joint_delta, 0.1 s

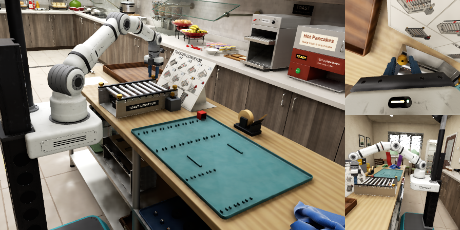R joints -30 56 58 0 66 1, 673 355 127, 0 0 -100, 49 -87 0, 36. Torso joints 582. Base. Camera -241 -1178 635, 53 75 -39, 83 -55 6

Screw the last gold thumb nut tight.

R500500500499500502464 B500500500
